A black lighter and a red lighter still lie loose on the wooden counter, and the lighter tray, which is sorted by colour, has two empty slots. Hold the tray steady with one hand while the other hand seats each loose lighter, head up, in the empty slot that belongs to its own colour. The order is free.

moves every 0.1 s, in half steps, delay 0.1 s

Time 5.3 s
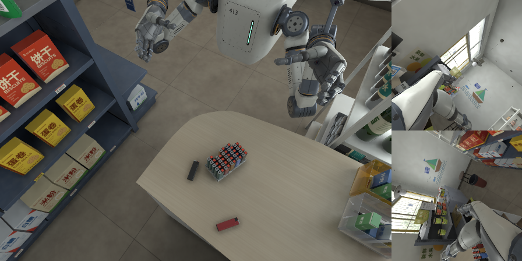C562 R465611385549490413423541452096t515488623i521606624m504606625r487607622l472604602e448670455 L547589333414490449449522583096t515512623i521394624m504394625r487393622l472396602e585666367

hold
Lm500502500
Li498500500m500519499r500511501l500502501
Li496500500m500544485r500542494l502524507
Li495500500m502555462r502563467l506554496
Lm502540457r503550448l507561468
Li498500500m502517469l505538455
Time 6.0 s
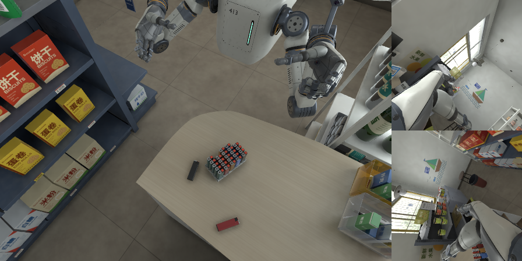C562 R465611385549490413423541452096t515488623i521606624m504606625r487607622l472604602e448670455 L547589333414490449449522583076t515512623i517395624m505448599r488450602l476438605e585666367

Ll501511465
Lm500501494l500500486
Lm500500496r500500498l501500496
Rm500498500 Lr500499496l501499497
Ri498500500m500481499r500489501l500498501 Ll500499497
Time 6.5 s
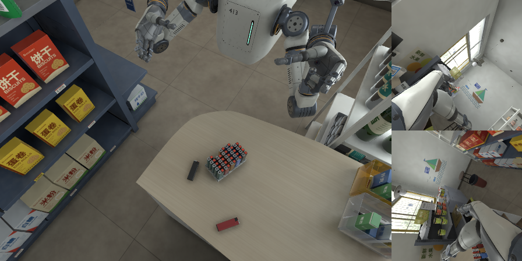C562 R465611385549490413423541452096t515488623i521606624m504606625r487607622l472604602e448670455 L547589333414490449449522583072t515512623i515394624m506456575r490460569l479462562e585666367

Ri496500500m500456485r500458494l502476507 Lr500500498
Ri495500500m502445462r502437467l506446496 Lr500500499
Rm502460456r503450448l507439468
Ri498500500l505462455
Rl501489465
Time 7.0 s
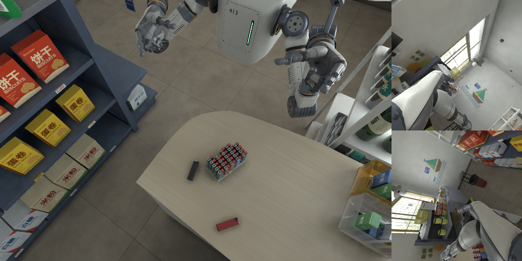C562 R465611385549490413423541452072t515488623i516604624m506545584r490540580l478541586e448670455 L547589333414490449449522583072t515512623i515394624m506456575r490460566l479461560e585666367

Rm500499494l500500486
Rm500500495r500501495l501500495 Lt500499500i500501500
Rl501501497 L497504495501500498500t500488501i500511501
Rr500500498l501500498 L493508487504500493500t500488501i500512501
Rr500500499l500501499 L486522477509500487500t500485501i500515501
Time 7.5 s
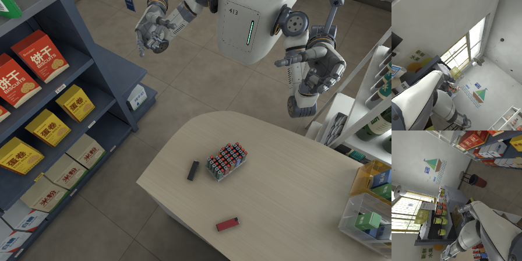C562 R465611385549490413423541452072t515488623i515605624m506544574r490540567l479538560e448670455 L547590332414493449449522583057t515503624i515404625m506456575r490460566l479461560e586666367

L479540466512502482500t500487500i500514500
L474562455517502477500t500487500i500513500
L472578448520502472500t500487500i500512500
L471588446521502470500t500495500i500504500m500500499
L473592445519502470500t501485498i501514498m500500497r500500497l500499498
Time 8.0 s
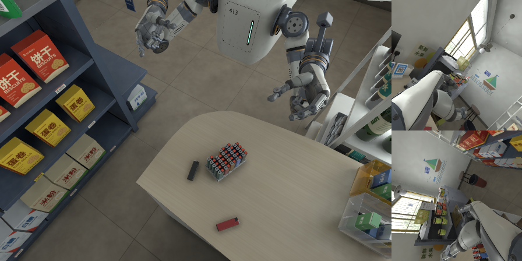C562 R465611385549490413423541452072t515488623i515605624m506543574r490540566l479539560e448670455 L541606321414516451454519587031t515485624i515423625m506456575r490460566l479461560e588669369

L475592446519502470500t500498500i500502500m501500500r500500499l501500500
L478594448520502472500i500501500m500500501l500500501e517506510
L478592450518502473500t499503501i499496501r500500501l500500501
L480598447518502473500r500500501
L482594449516500475500
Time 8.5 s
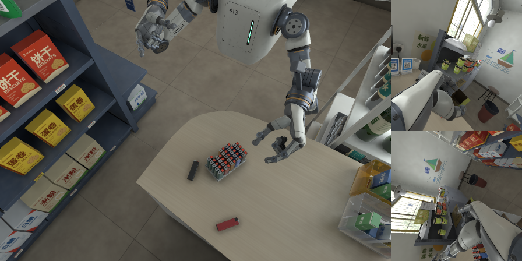C562 R465611385549490413423541452072t515488623i515605624m506543574r490540566l479539560e448670455 L535632307422547459461515591025t515481625i515426625m506456574r490460566l478461560e592672372

L482596449516500475500
L482596449516502475500
L484596448514502476500
L485596450513502478500
L485596450513500478500
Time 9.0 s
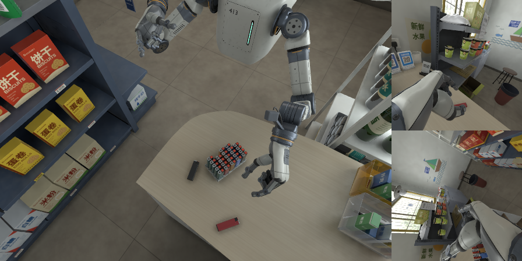C562 R465611385549490413423541452072t515488623i515605624m506543574r490540566l479539560e448670455 L531662292435570470466508594025t515481625i515425625m506456574r490460566l478461559e589672372

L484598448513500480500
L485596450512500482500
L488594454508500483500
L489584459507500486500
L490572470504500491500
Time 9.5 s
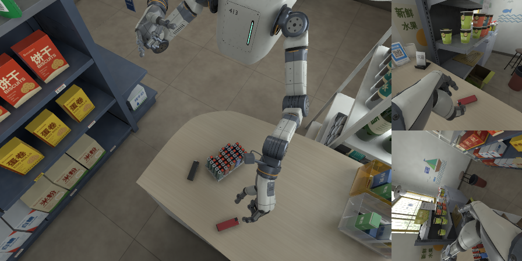C562 R465611385549490413423541452072t515488623i515605624m506543574r490540566l479539560e448670455 L528689280448583479468504595025t515481625i515425625m506456574r490460566l478461560e580670369

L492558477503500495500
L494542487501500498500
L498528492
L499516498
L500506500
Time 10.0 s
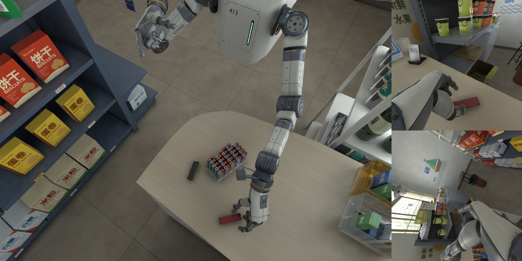C562 R465611385549490413423541452072t515488623i515606624m506543574r490540566l479539560e448670455 L527700277450585481468503595025t515481625i515425625m506456574r490460566l478461559e577670369

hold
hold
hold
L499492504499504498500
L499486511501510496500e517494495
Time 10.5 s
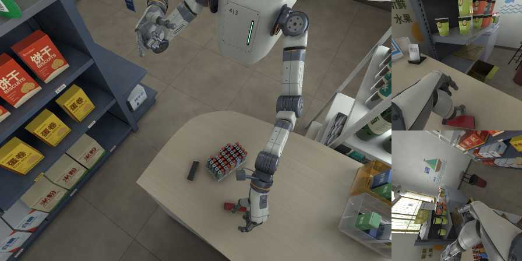C562 R465611385549490413423541452072t515488623i515606624m506543574r490540566l479539560e448670455 L527700277450585480468503595025t515481625i515425625m506456574r490460566l478461559e577670369

L503488520502520493500
L507494527501530489500
L510496530502536485500
L515494531502536485500
L517496526500534485500
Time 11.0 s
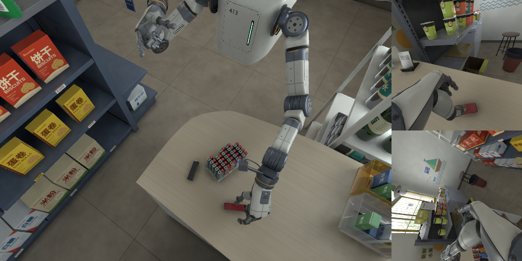C562 R465611385549490413423541452072t515488623i515606624m506543574r490540566l479539560e448670455 L529697284456589493492504600025t515481625i515425625m506456574r490460566l478461559e583669368

L516504521501526487500
L511510511500516492500
L506514507
L502510501
hold
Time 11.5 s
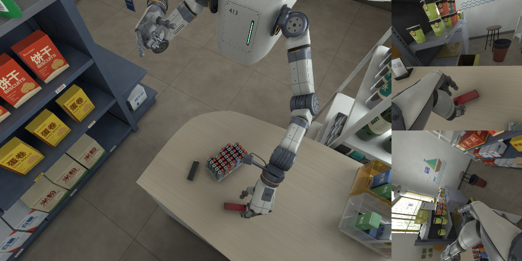C562 R465611385549490413423541452072t515488623i515606624m506543574r490540566l479539560e448670455 L532699288462593500509504600025t515481625i515425625m506456574r490460566l478461559e589668369

hold
hold
L498510501t500496500i500503500
L498520501t501491499i501507499m500500498r500500498l500500499
L498526501t500496500i500503500m500501500r499500500l501500500
L498524501t500501500i499500500m500500501
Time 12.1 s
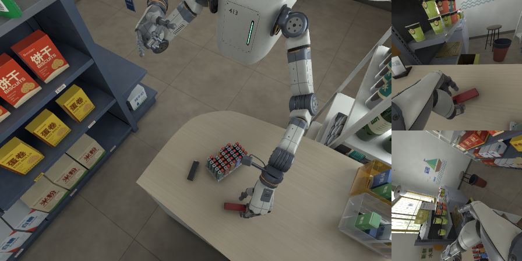C562 R465611385549490413423541452072t515488623i515606624m506543574r490540566l479539560e448670455 L532702288462593500509504600017t515475624i516430625m506456573r490460565l478461559e589669369

L498520501m500500501r500500501l500500501
L498512501
hold
hold
Lt500495500i500505500
L500506500
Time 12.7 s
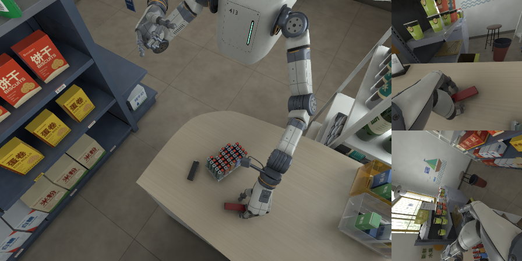C562 R465611385549490413423541452072t515488623i515605624m506543574r490540566l479539560e448670455 L531705288462592500509504600020t515478624i515428625m506457574r490460566l478461560e588670370

Lt500495500i500505500
L500506500t500495500i500505500
Li500505500
Lt499495500i500505500
Lt499494500i500505500
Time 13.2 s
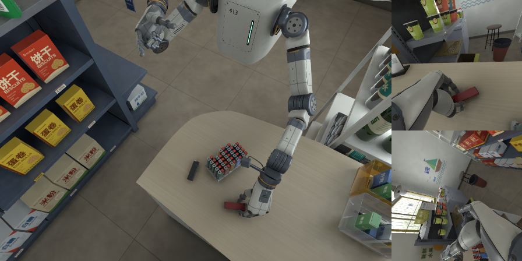C562 R465611385549490413423541452072t515488623i515606624m506543574r490540566l479539560e448670455 L531705288462592500509504600011t516473625i515436626m506457574r490460566l478461560e588670370

Lt499498499i500502499
Lt500493498i501506498m500500499r500500499l501500499
Lt500492497i501507497m500500497r500500497l501500497
Lt500491498i501507498
Lm500500497r500500497l501500497
Li501506499m500500497r500500497l500500498
Lm500500497l500500498
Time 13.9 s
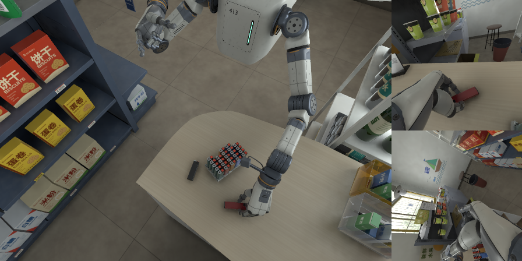C562 R465611385549490413423541452072t515488623i515606624m506543574r490540566l479539560e448670455 L531705288462592500509504600010t516472624i515438625m506456570r490460561l479461556e588670370

Lm500500497r500500497l500500498
hold
Lm500500497r500499498l500499498
hold
hold
Lm500499498r499499499l500499499
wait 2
L500500500
L500496500
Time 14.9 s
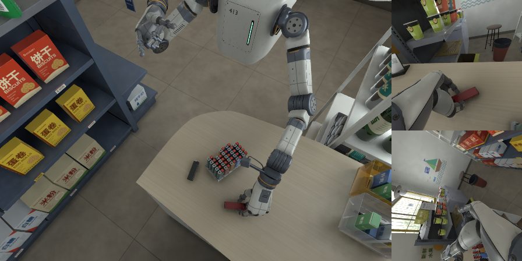C562 R465611385549490413423541452072t515488623i515606624m506543574r490540566l479539560e448670455 L531705288462592500509504600010t516472624i516438625m506455564r490458558l478459552e588670370

L500490500t500493498i501506498m500500501r500499500
L500484500t500496499i500504499m500500502l501500501
L496476499r500500501l501501501
L486470502498502501500t500498500m500501502r500501502l501501502
L464460505492502500500i500501500m500501502
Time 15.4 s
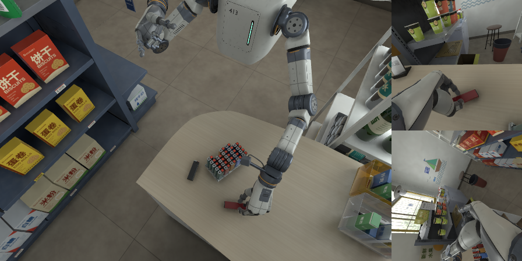C562 R465611385549490413423541452072t515488623i515606624m506543574r490540566l479539560e448670455 L530700288462592499509504599004t516467623i516441625m507456566r490458559l479460554e588669369

L443452513488502501500t499499501i500502501m500501508r500501507l500501506
L422446525486500502500t499498501
L409448539486498502500t499497501i500503501
L403454557486494504500t500495500i501505500
L428470550491494504500t500495500i501506500
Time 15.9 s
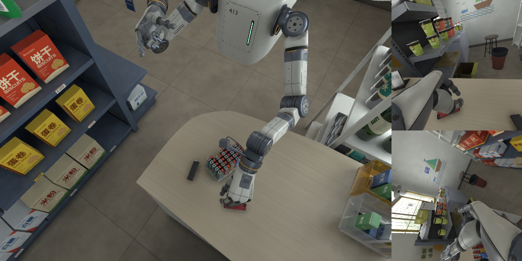C562 R465611385549490413423541452072t515488623i515606624m506543574r490540566l479539560e448670455 L512688294461592489509516598000t515464625i516443626m507457574r490459566l479461559e581669369

L471488524t500495500i501505499
Lt500495500
L502502499502500499500t500496499i500505499
Lt501495498i501506498m500500498r500500498l500500498
Lm500500497r500500497
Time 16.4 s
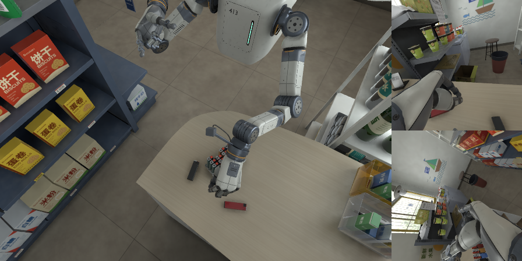C562 R465611385549490413423541452072t515488623i515606624m506543574r490540566l479539560e448670455 L505685299460591486506518598000t515460625i516448626m507457574r490459566l479461559e576671370

L500498500t501497499i501504499r500500498
L500496500t500506500i499494501m499500500l501500500
L500492500t500517500i498480501m500500502r500500502l501500501
L500488500t500520500i498478500m500500503l500500502
L502482499i499480500r500500502
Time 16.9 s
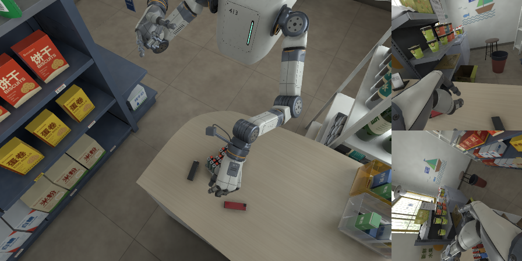C562 R465611385549490413423541452072t515488623i515606624m506543574r490540566l479539560e448670455 L505684299460591486506518598007t515470625i516438627m506457573r490460564l479461558e575671370

L506478498i500492499l500500501
L517486493502500499500i500498499
L537506484506502498500
L557528474510502497500
L569544471512502499500
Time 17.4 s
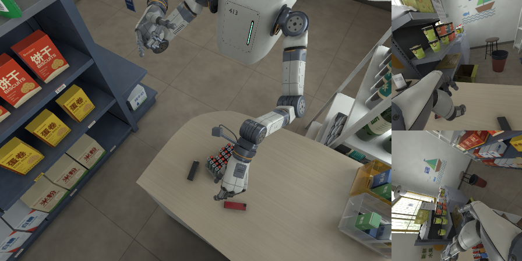C562 R465611385549490413423541452072t515488623i515606624m506543574r490540566l479539560e448670455 L511682297461591489507515599025t515481624i515426626m506457574r490460566l478461560e578669368

L571552471512504499500
L567548472510504497500
L558544476510502497500
L545540482508500498500
L528532488504500499500
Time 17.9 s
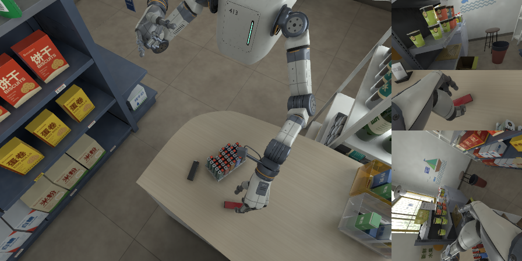C562 R465611385549490413423541452072t515488623i515606624m506543574r490540566l479539560e448670455 L528695290462593499510505599025t515481625i515426626m506457574r490460566l478461560e587669369

L515524494
L506514498
hold
L500502500
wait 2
L500510500t500496500i500503500
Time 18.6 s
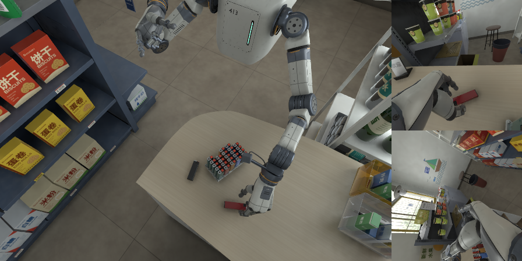C562 R465611385549490413423541452072t515488623i515606624m506543574r490540566l479539560e448670455 L531699289462593500510504599025t515481625i515426626m506457574r490460566l478461560e588670370

L500520500t500491499i500508499m500500499r500500499l500500499
L500526500t500496499i500503499m500499500r500501500l501500500
L500522500t500501500i500499500
L500516500i500497501m500500501r500500501
L500510500
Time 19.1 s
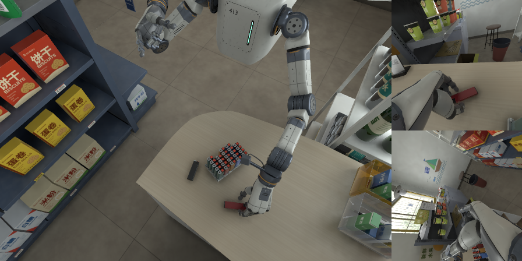C562 R465611385549490413423541452072t515488623i515606624m506543574r490540566l479539560e448670455 L531705289462593500510504599019t515477624i515429625m506456574r490460566l479461559e588671371

hold
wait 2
L500506500
L500510500
hold
L498510501502500499500t499501500
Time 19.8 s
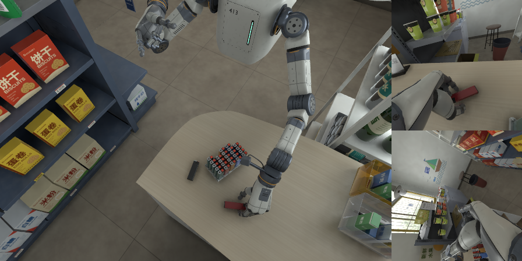C562 R465611385549490413423541452072t515488623i515606624m506543574r490540566l479539560e448670455 L532705289462593500510504599021t516478624i515428626m506457574r490460566l479461560e588671371

hold
hold
L499508502t499496501i500506500
L499506502
Lt500496500i500507499
Lt500494500i500507500
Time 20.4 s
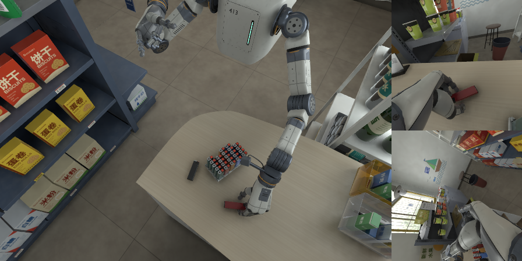C562 R465611385549490413423541452072t515488623i515606624m506543574r490540566l479539560e448670455 L531705290462593501510503599017t515476625i515433626m506457574r490460566l479461560e587671371

Lt500493500i500506500
Li500505500
L499506498t499495499
Lt500493498i501506498m500500499r500500499
Lt499490497i501509497m500500497r500500497l500500497
hold
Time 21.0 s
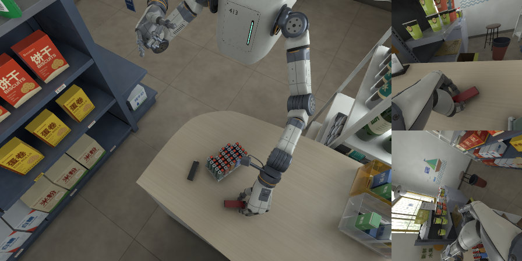C562 R465611385549490413423541452072t515488623i515606624m506543574r490540566l479539560e448670455 L531705289462593501510503599010t516473625i515439625m506456573r490460565l479461559e587671371

L500506500m500500497r500500497
Lm500500497r500500497l500500498
Lm500500497l501500498
Lm500500497r500500497l501499498
Lm500500497l500499498
L500502500
L500498500m500500497r500499498l500499498
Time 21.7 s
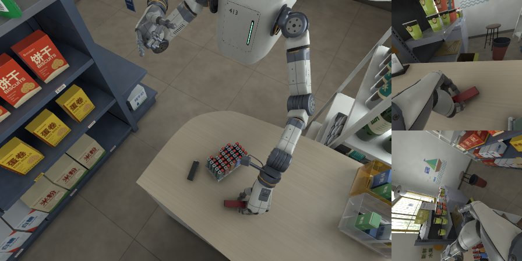C562 R465611385549490413423541452072t515488623i515606624m506543574r490540566l479539560e448670455 L531705289462593501510503599010t516473625i515439625m507456567r490460560l479460554e587671371

L500496500
L500492500t500493499i501506499r500499499
L499486498i501505499m500500501r500499501l500500501
L499480498m500500502
L499474502t501494499l500501502
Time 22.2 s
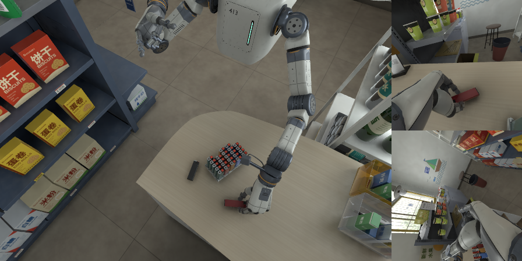C562 R465611385549490413423541452072t515488623i515606624m506543574r490540566l479539560e448670455 L531703289462593501510503599010t515472625i516438626m507456565r490459559l479459553e588671370

L495466505498500501500m500500502r500500501
L486450516497498503500
L473436530493494506500
L459430548493490506500
L443426567491488506500
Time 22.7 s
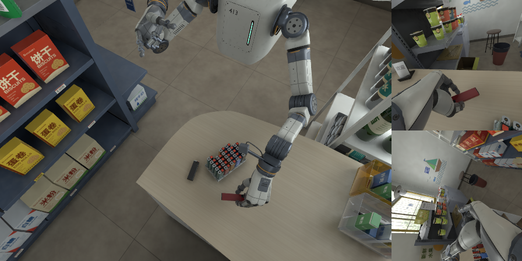C562 R465611385549490413423541452072t515488623i515606624m506543574r490540566l479539560e448670455 L525688296460591495505508600010t515472625i516438626m507456568r490459560l478460555e588671371

L436436579493486506500e477512506
L430450589495484505500t502493498i501507498
L428470596499482504500t502492498i501508497m500500499l500500499
L429488599501482504500i501509497r500499499
L430508601504482501500t501491498m500500498r500499498l500499498
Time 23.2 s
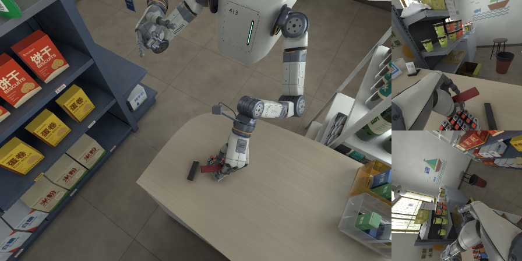C562 R465611385549490413423541452072t515488623i515606624m506543574r490540566l479539560e448670455 L509677316457589485491512599007t516470624i516441625m507456567r490459560l478460554e580674373

L432526603506482498500t499496499m500499498
L437546597507484496500
L444560591511484495500t499499500r499500499e444522540
L457568573511486495500t499500502i499497503m499501509r500502508l501502507
L466572559509490496500r500502508
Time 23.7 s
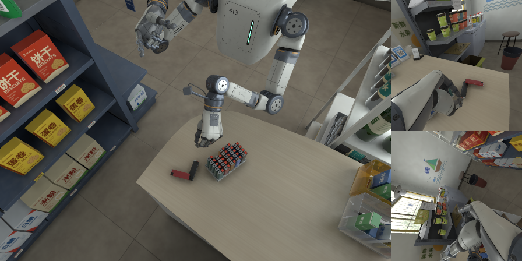C562 R465611385549490413423541452072t515488623i515606624m506543574r490540566l479539560e448670455 L491689343462591484474506596000t516464623i516446624m507456567r490459560l478460554e561682384

L477566539507494496500t499498501i500500501
L488554524503496497500t500495500i501505500
L495532512t500494500
L499510502t500495500
Lt500496499i501506498
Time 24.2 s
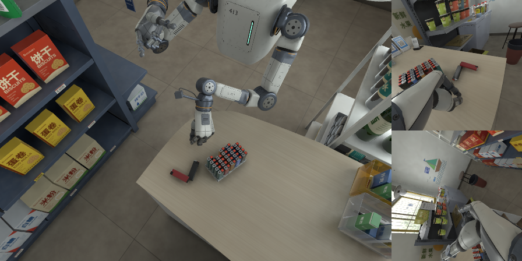C562 R465611385549490413423541452072t515488623i515606624m506543574r490540566l479539560e448670455 L488700349465592485471504596000t515460625i517448626m506456574r490460566l479461559e559685389

L500500500t500495498i500506498m500500498r500500498l500500498
Lm500500497r500500497
Lt500496499i500501500m500500498r500500498
Lt500495499r500500501
Lt500494499i500502500m500500501r500500501l500500501
Lt501493498i501505498m501500500r500499500l500499500
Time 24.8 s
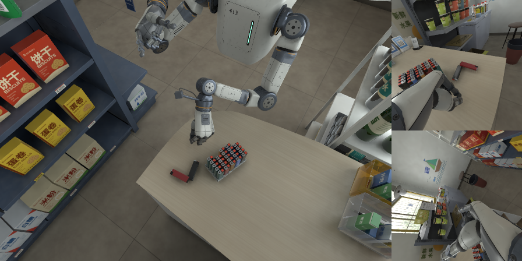C562 R465611385549490413423541452072t515488623i515606624m506543574r490540566l479539560e448670455 L488700349465592486471504596000t515460625i517449626m506456572r490460564l479461558e559685389

Li501505498m500500499r500499498l500499499
Lm500500497r500500497l500499498
L500498500t501497498i501503499m500500498r500500498
L500496500t500508500i499492501m500500501r500500501l501501501
L500492500t500520501i499481501m500500504r500500502l500500502
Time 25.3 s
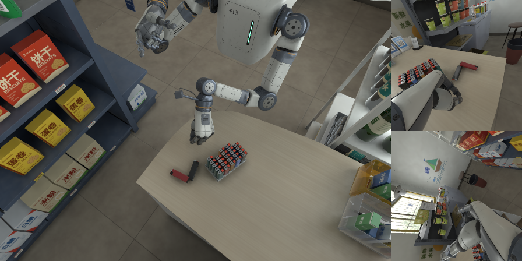C562 R465611385549490413423541452072t515488623i515606624m506543574r490540566l479539560e448670455 L488700349465592486471504596000t515459624i517448626m506456570r490459562l478460556e559685389

L500488500t500523500i498477500m500500504l500500502
L499480498500502500500t500516499i499484499r500500502l500500502
L496474493500504500500t500507499
L488474476502514501500r500500502
L478480454504528501500e507476463
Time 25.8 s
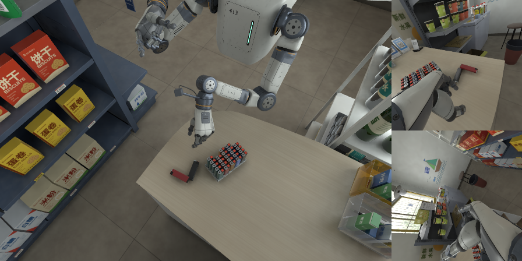C562 R465611385549490413423541452072t515488623i515606624m506543574r490540566l479539560e448670455 L488696349465592486472504596026t515482624i515425626m506456574r490459565l478460559e558684388

L470484433505544503500t500499500i500501500e523462440
L466490420503554505500e527460439
L465494414502558508500e519464454
L468498419500558508500
L475502430498552509500
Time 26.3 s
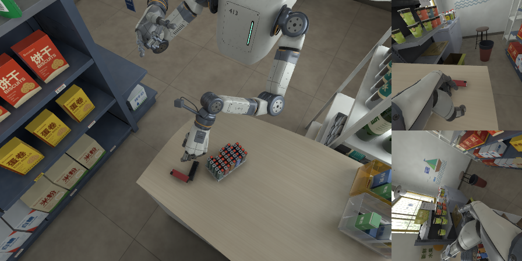C562 R465611385549490413423541452072t515488623i515606624m506543574r490540566l479539560e448670455 L480693332460592505512499599025t515481624i515425625m506456574r490459566l479460559e562675376

L485506444498542509500
L491510457498532507500
L493518467495522505500
L496522478497514503500
L497522490
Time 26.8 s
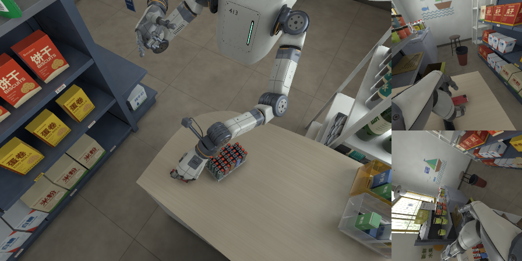C562 R465611385549490413423541452072t515488623i515606624m506543574r490540566l479539560e448670455 L475695318459589519547502588025t515481624i515425625m506456574r490459566l479460559e561667369

L499518496498502501500
hold
hold
hold
L502512499t500497500i500503500
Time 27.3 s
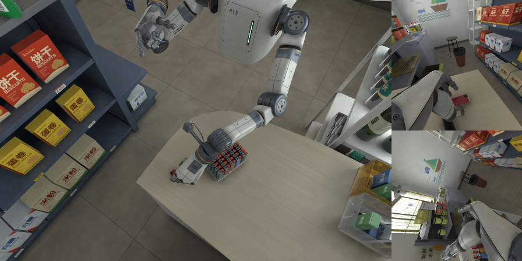C562 R465611385549490413423541452072t515488623i515606624m506543574r490540566l479539560e448670455 L475698317459589519550504587025t515481624i515425625m506456574r490459566l479460559e560667370

L502526499t500496500i500504500r500500499
L500532500t500498500i500502500r500501500
L500528500t500496500i500505499r500500499
L500522500t500500501i499500500r500500501
L500514500i500499500
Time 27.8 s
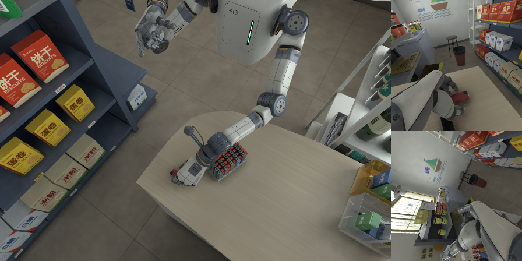C562 R465611385549490413423541452072t515488623i515606624m506543574r490540566l479539560e448670455 L475704317459589519550504587020t515478624i515429625m506456574r490460566l479460559e560669371

Lt500501500
hold
Lt499501500
hold
Lt499496500i499504500
L500504500t499495500
L500502500i500504500
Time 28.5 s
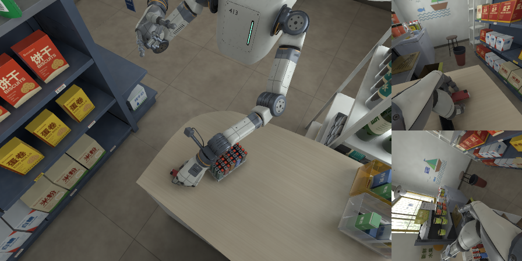C562 R465611385549490413423541452072t515488623i515606624m506543574r490540566l479539560e448670455 L475705317459589520550504587019t516477624i515429625m506456574r490460566l479460559e560669371

L500500500500500500500t499495500i500505500
Lt499495500i500505500
Lt499495500i500505500
Lt499495500
L500500500t500497499i501504499r500500499
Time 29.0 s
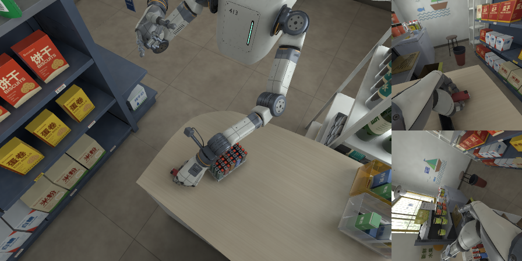C562 R465611385549490413423541452072t515488623i515606624m506543574r490540566l479539560e448670455 L475705317459589520550504587010t515471625i515435626m506456574r490460566l479460559e560669371

Lt500493498i501508498m500500497r500500497l500500498
Ll501500497
Lt501491498i501509498m500500497r500500497
Lt501492498i501507498m500500497r500500497l501500498
Lt501495499i501505499m500500497l500500498
